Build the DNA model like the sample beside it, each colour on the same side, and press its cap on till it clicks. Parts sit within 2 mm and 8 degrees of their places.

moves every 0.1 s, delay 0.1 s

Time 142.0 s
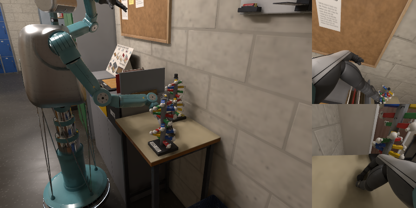C523 R526642496557582500501500400009t515527625i516560625m507543573e431591497 L443481605565555447439497421096t515512623i521394624m504394625e378506658

R504464500m500500497
R507453500m500500497e506497495
R509448501m500500497e511494496
R509448501
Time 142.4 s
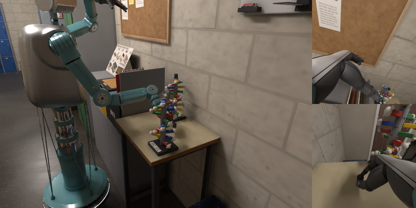C523 R528626496557582500501500400009t516528625i516560626m507544569e433590495 L443481605565555447439497421096t515512623i521394624m504394625e378506658

R509448499500499500500m500500497
R508448497500497500500
R507448495500494500500
R505448493500491500500m500501498e513490487
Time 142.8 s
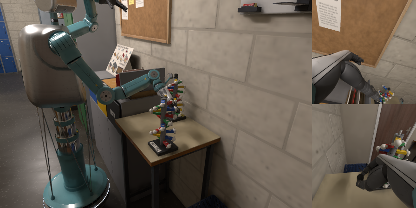C523 R532603496557582502504500400009t516528625i516560626m507544566e439586495 L443481605565555447439497421096t515512623i521394624m504394625e378506658

R502449488500489500500e512490482
R498450485500488500500e510491480
R491453480500488500500e506493478
R485457475500489500500e502494474
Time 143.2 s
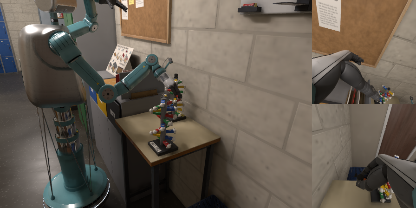C523 R532581491556582512520500402009t516528625i516560626m507545565e443583486 L443481605565555447439497421096t515512623i521394624m504394625e378506658

R478465470500489500500
R473473466500488500500
R468483463500488500500
R466491463500489500500
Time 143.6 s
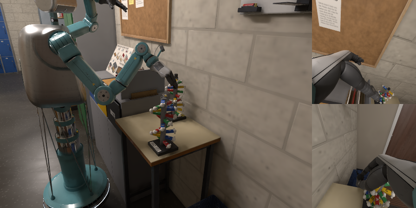C523 R522568478554582521537500407009t516528625i516560626m507545565e438583473 L443481605565555447439497421096t515512623i521394624m504394625e378506658

R468498466499490500500
R472502470499492500500
R479505476500495501500
R486505483500497501500e484504490
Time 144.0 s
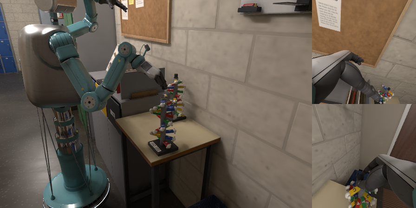C523 R508567464550582528549499413009t516528625i516560626m507545565e428587466 L443481605565555447439497421096t515512623i521394624m504394625e378506658

R493504491
hold
hold
R500500500
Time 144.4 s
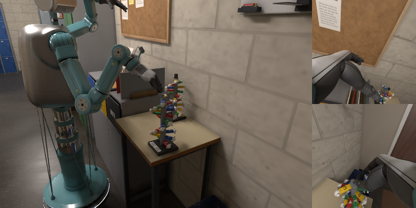C523 R506568461549582529551500414009t516528625i516560626m507545565e425587464 L443481605565555447439497421096t515512623i521394624m504394625e378506658

R501500500
R507501504
R513502508
R513503508
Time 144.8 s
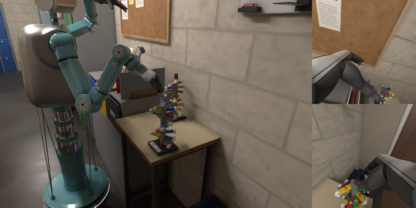C523 R507568462549582529551500414009t516528625i516560626m507545565e427587465 L443481605565555447439497421096t515512623i521394624m504394625e378506658

R510503505501500499500
R505504502
R501505501
R500506500
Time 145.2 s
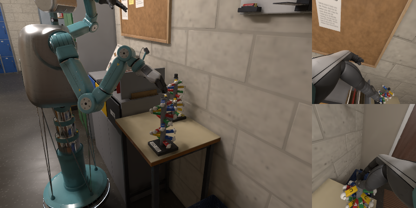C523 R511570464550582529551500414009t516528625i516560626m507545565e427587466 L443481605565555447439497421096t515512623i521394624m504394625e378506658

R500507500
R500508500
R500507500
hold
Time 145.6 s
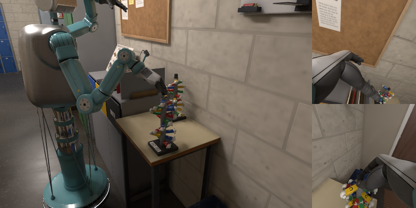C523 R511573464550582529551500414009t516528625i516560626m507545565e425589467 L443481605565555447439497421096t515512623i521394624m504394625e378506658

R500502501
hold
hold
Rt502506499i501494498
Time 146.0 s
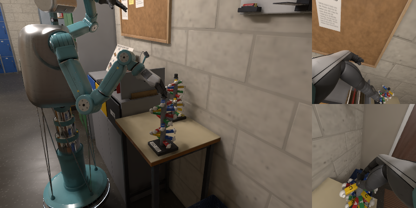C523 R511574464550581529551500414009t515529624i516560626m507545565e425589467 L443481605565555447439497421096t515512623i521394624m504394625e378506658

R500500500t501502500i500498500
Rt500499500i500501500
Rt500498500i500501500
R500495501t500498500i500502500
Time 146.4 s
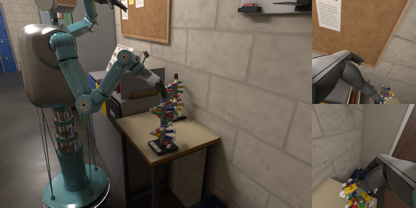C523 R511574464550582530551500414011t516528625i516562626m507545565e425589467 L443481605565555447439497421096t515512623i521394624m504394625e378506658

R500489501t500497500i500502500
R499486503t500495500i500507500m500500502
R497487506t500495500i500508499m500501503
R494492510t499498500i499506499m500499507
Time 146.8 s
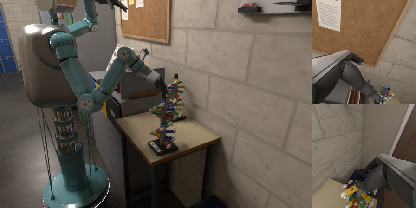C523 R510569465550581529551500414017t516524625i516566626m507545566e428587467 L443481605565555447439497421096t515512623i521394624m504394625e378506658

R492497513m500499507
R494501511t500501500
R497503506
R498506502m499500502
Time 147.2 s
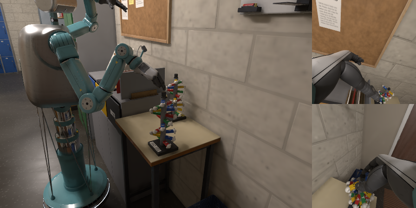C523 R508568469550581529551500414019t515523625i515571625m507544573e428588468 L443481605565555447439497421096t515512623i521394624m504394625e378506658

R499509500e494503498
R500511500e492504498
R501515501
R501520501
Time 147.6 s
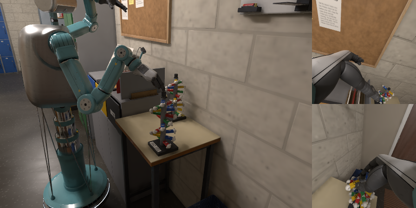C523 R507570469552581529550498414019t515523625i516570625m506543574e425589467 L442481605565555447439497421096t515512623i521394624m504394625e378506658

R502523502501500503500
R502523502
R502521503
R503514502i496502501
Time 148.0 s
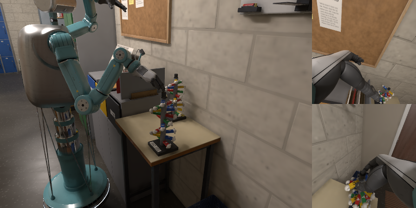C523 R507570469554580527550495413018t515523625i518569625m506544574e423590468 L442481605565555447439497421096t515512623i521394624m504394625e378506658

R503507502
R502501502i495502502
R502496500i496502501
R504495494
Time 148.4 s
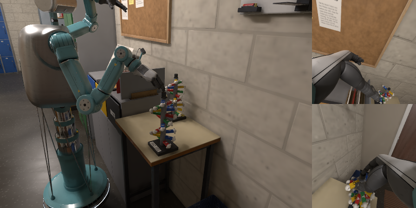C523 R508569470551581528550498414019t515523625i515570626m506543574e427589468 L443481605565555447439497421096t515512623i521394624m504394625e378506658

R507497487
R508502487i501499500
R507508489i501499499
R504513494
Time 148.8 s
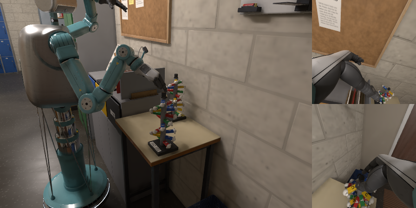C523 R510569465550582529551500414019t515523625i514571626m506543574e428588466 L443481605565555447439497421096t515512623i521394624m504394625e378506658

R501515498
R500510500
hold
R500500500
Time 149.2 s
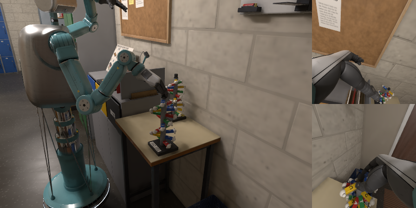C523 R511574464550582529551500414019t515523625i515571625m506544574e425589467 L443481605565555447439497421096t515512623i521394624m504394625e378506658

hold
Rt500504500i500498500
Rt500506500i500496500
Ri500496500
Rt500505500i500496500
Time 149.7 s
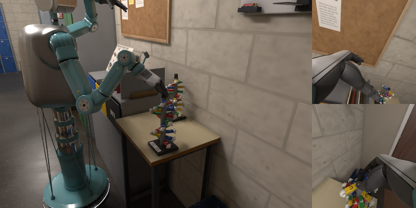C523 R511574464550582529550500414013t515528625i515568625m506544574e425589467 L443481605565555447439497421096t515512623i521394624m504394625e378506658

Rt500505500i500495500
Rt500500499
Rt500499499i500495500
Ri500495500
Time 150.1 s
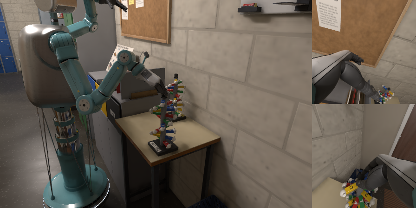C523 R511574464550582529550500414010t515528624i515563626m506544574e425589467 L443481605565555447439497421096t515512623i521394624m504394625e378506658

Ri500497500
R500500500500499500500t501506499i501495498m500500499
Rt501513497i502490496m500500497
Rt501517496i502486495
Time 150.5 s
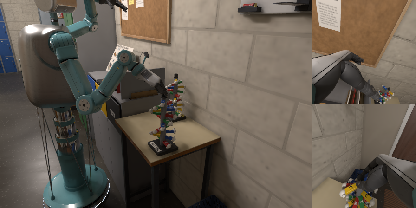C523 R511574464550582530551500414008t515529624i516561625m506544574e425589467 L443481605565555447439497421096t515512623i521394624m504394625e378506658

Rm500500497
R500498500i502486495m500500497
R500497500m500500497
R500497500m500500497
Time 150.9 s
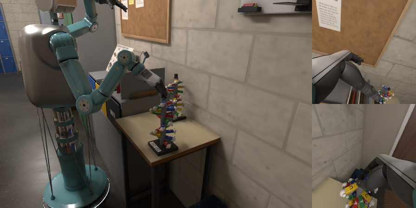C523 R511574464549582530551500414007t515530624i515561625m506544570e425589467 L443481605565555447439497421096t515512623i521394624m504394625e378506658

Rm500500497
hold
Rm500500497
Rt502511497i502489497
R500499500t501504499i501496499m500500501
R500501500500500500500t500499500i500501500
Rt500499500i500501500
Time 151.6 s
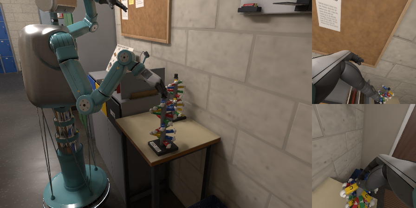C523 R511574464550582530551500414010t514529624i516562625m506544567e425589467 L443481605565555447439497421096t515512623i521394624m504394625e378506658

Rt500498500i499502500
Ri500502500
Rt501495500i500506500m500500501
Rt501490500i500512500m500500502
R500499500t501485500i500516500m500500502e500498496
R501492501t500483500i499518500m500500502
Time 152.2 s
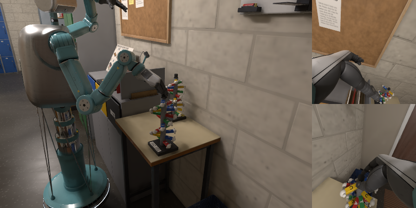C523 R511574464550582530551500414021t515521624i515571625m506544569e425589467 L443481605565555447439497421096t515512623i521394624m504394625e378506658

R502482501i500513500m500500505
R506472503i500507500
R506468503
R490477495m500500501
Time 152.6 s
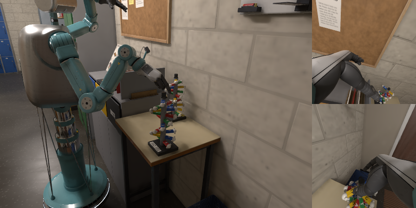C523 R513565465550582530551500414043t515507624i515586626m506544574e434583465 L443481605565555447439497421096t515512623i521394624m504394625e378506658

R472489485
R465498481
R469502482
R477505487
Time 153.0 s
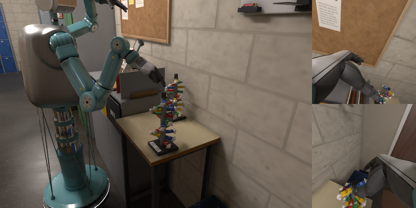C523 R502561459550581530551500414044t515506624i515586626m506544574e428585463 L443481604565555447439497421096t515512623i521394624m504394625e378506658

R485506492
R492505496e491503497
hold
hold
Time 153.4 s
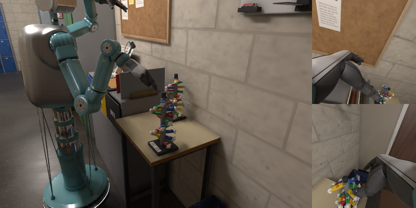C523 R496563456549582530551500414044t515506624i515586626m506544574e424587462 L443481605565555447439497421096t515512623i521394624m504394625e378506658

hold
hold
hold
hold
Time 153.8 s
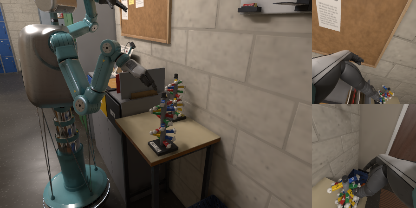C523 R496563456549582530551500414044t515506624i515586626m506544574e424587462 L443481605565555447439497421096t515512623i521394624m504394625e378506658

hold
hold
hold
hold
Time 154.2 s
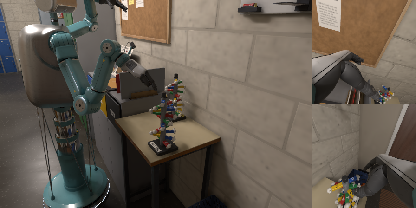C523 R496563456549582530551500414044t515506624i515586626m506544574e424587462 L443481605565555447439497421096t515512623i521394624m504394625e378506658

done
